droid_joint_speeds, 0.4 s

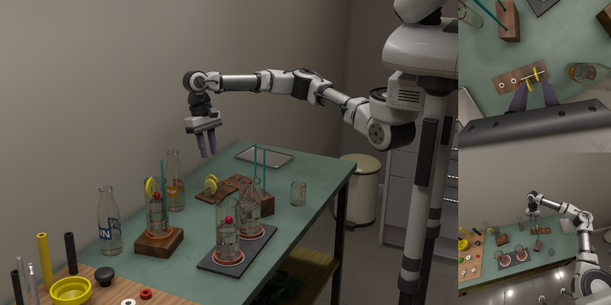R joints 32 97 -85 82 -71 101 -108, 766 109 1008, -22 6 -97, 32 95 -1, 28. Torso joints 652. Base. Camera -78 1536 1701, 44 -81 -39, -88 -47 -1

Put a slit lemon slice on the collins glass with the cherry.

[-0.01, -0.11, -0.08, -0.31, -0.13, 0.06, -0.74, 0.74, 0.000, 0.000, 0.000, 0.000]
